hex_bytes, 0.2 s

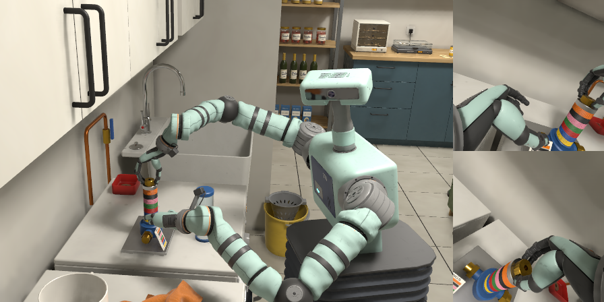R -224 633 1391, 0 100 0, -99 0 15, 28, tips 12 17 104, 20 58 105, 5 58 105. L -178 683 1252, -29 40 87, 95 0 31, 41, tips 13 -3 104, 12 -76 105, 5 -37 62. Base. Camera 832, 1 36 93, 100 -2 0

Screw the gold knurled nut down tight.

7FF8048008037FE849AE98008008008007E38008007E3800800800800800800800804800800800800800800800800800800800800
